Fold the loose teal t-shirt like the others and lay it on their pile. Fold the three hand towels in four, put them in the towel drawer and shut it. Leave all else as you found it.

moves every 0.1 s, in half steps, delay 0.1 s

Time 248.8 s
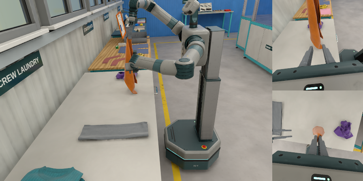C526 R479583661479598495502506600006e527524743 L483634604488559580599499515039e559592499

hold
hold
hold
hold
hold
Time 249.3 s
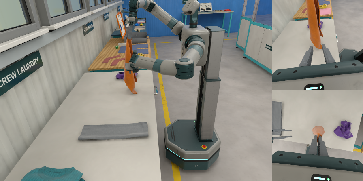C526 R479583661479598495502506600006e527524743 L483634604488559580599499515039e559592499

hold
hold
hold
hold
hold
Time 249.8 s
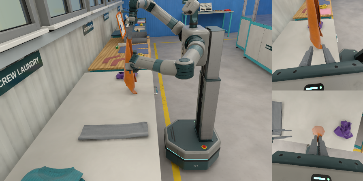C526 R479583661479598495502506600006e527524743 L483634604488559580599499515039e559592499

hold
hold
hold
hold
hold
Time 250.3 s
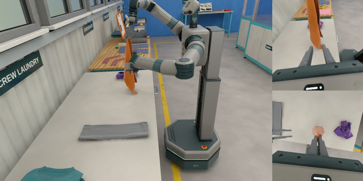C526 R479583661479598495502506600006e527524743 L483634604488559580599499515039e559592499

hold
hold
hold
hold
hold
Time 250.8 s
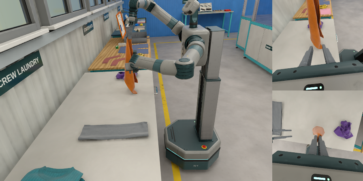C526 R479583661479598495502506600006e527524743 L483634604488559580599499515039e559592499

hold
hold
hold
hold
hold
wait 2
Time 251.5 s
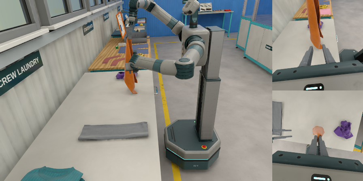C526 R479583661479598495502506600006e527524743 L483634604488559580599499515039e559592499

hold
hold
hold
hold
hold
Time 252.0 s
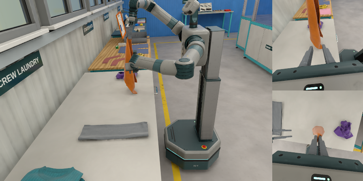C526 R479583661479598495502506600006e527524743 L483634604488559580599499515039e559592499

hold
hold
hold
hold
hold
L505498518502498500500
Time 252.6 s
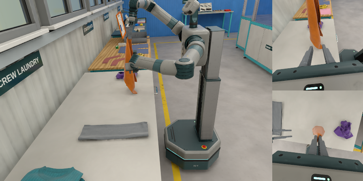C526 R479583661479598495502506600006e527524743 L483634604488559580599499515039e559592499

L508498533504496502500
L512498551506492502500e486498505
L513498565508490503497e484500507
L514496577510488503500e477496510
L517498589512486503500
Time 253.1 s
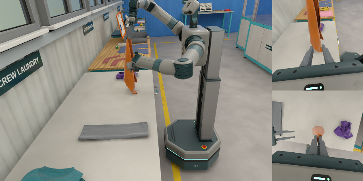C526 R479583661479598495502506600006e527524743 L485635614483556581598500520036e557591500

L517498601512484503500
L520498607512484505497
L519496601512484505500
L519496593512486505500
L518496583512488503500
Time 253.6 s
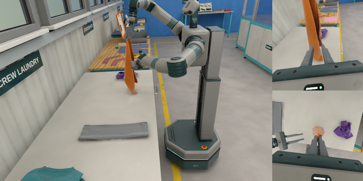C526 R479583661479598495502506600006e527524743 L488635633473549583595501531033e548590504

L520496579510490503500
L517496571510490503497
L515496565508490503500
L510496549508492501500
hold
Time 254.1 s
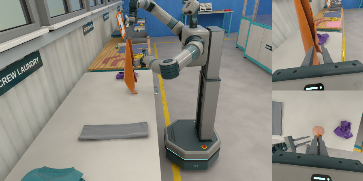C526 R479583661479598495502506600006e527524743 L491635647467543584593500537030e539598510

hold
L502496506
hold
hold
hold
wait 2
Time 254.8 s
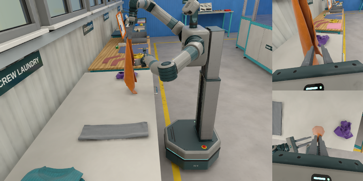C526 R479583661479598495502506600006e527524743 L491634648466542584592499538030e538599511

L502500504
hold
hold
hold
hold
L504498502
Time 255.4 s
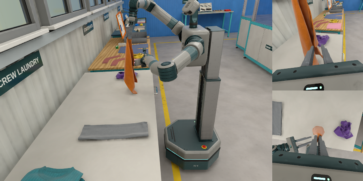C526 R479583661479598495502506600006e527524743 L491634649466542584592499538030e538600511

hold
hold
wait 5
L501502508500502500500
L497506512500506500500
L493510519500512502500
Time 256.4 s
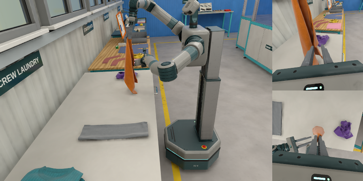C526 R479583661479598495502506600006e527524743 L491635649467542584593499537030e538599511

L490512521498516502500
L490514527498518502500
L488516531498518502500
L488516533
L489516535
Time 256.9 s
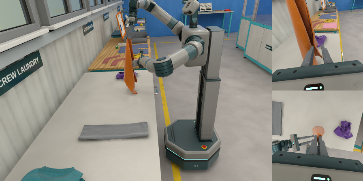C526 R479583661479598495502506600006e527524743 L488638654476542588596501526030e531593516

L493514535500502500500
L494512533
L496510528
L500508524
hold
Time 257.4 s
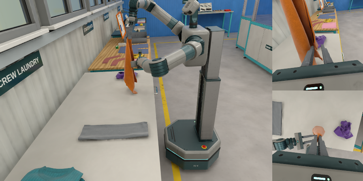C526 R479583661479598495502506600006e527524743 L486641660477542588597500525030e526597521

L503502510
hold
hold
hold
hold
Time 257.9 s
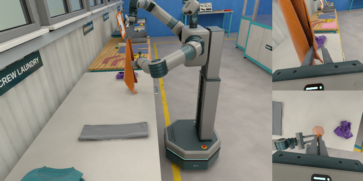C526 R479583661479598495502506600006e527524743 L486641661477542588597500525030e526598522

hold
hold
hold
hold
hold
